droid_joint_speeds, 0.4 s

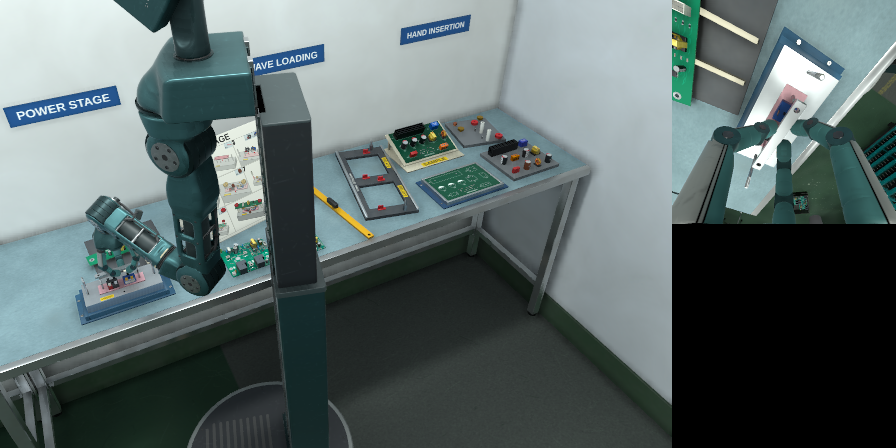R joints 34 -3 123 -25 -87 -146, 318 -213 102, 0 0 -100, -27 96 0, 18, tips 0 -18 153, 15 9 152, -15 8 152. Torso joints 741. Base. Camera -27 1003 1145, -15 -77 -62, -98 19 -1

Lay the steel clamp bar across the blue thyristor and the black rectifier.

[0.02, -0.06, 0.02, 0.04, 0.10, 0.02, 0.98, 0.000, 0.000, 0.000, 0.000, 0.000, 0.000, 0.000, 0.000, 0.000, 0.000, 0.000, 0.000, 0.000]
